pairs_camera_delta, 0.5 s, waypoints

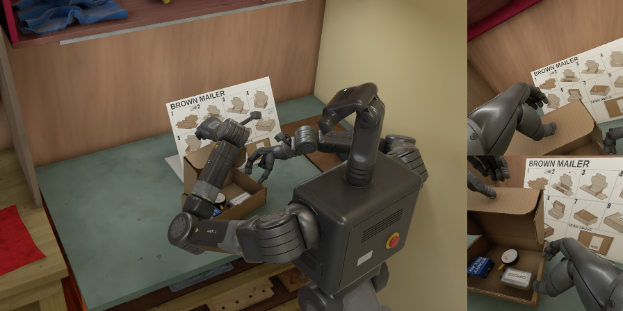R 73 66 1867, -47 86 18, -57 -46 68, 52, tips 16 13 125, 24 80 126, 6 80 125, -10 41 66, -21 39 59. L -55 -52 1768, -1 46 89, 63 69 -36, 43, tips 16 -18 124, 21 -76 125, 4 -76 125, -12 -77 122, -28 -79 109. Base. Camera 2097, 3 -80 -59

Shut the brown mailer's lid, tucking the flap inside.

R: position x=+2 y=+8 z=+6 rotation rx=+0.6 ry=+0.1 rz=-0.3 grip=+1 thumb thumb_x=-10 thumb_y=+0 thumb_z=-1 index index_x=+0 index_y=+0 index_z=-1 ring ring_x=+0 ring_y=+0 ring_z=-1 little little_x=+0 little_y=+0 little_z=+0 | L: position x=+39 y=+71 z=-10 rotation rx=-12.2 ry=+0.9 rz=-3.6 grip=+4 thumb thumb_x=-2 thumb_y=+4 thumb_z=+0 index index_x=+0 index_y=+0 index_z=+0 ring ring_x=+0 ring_y=+0 ring_z=+0 little little_x=+0 little_y=+0 little_z=+0 | base forward=+0 left=+0 turn_left=+0.0
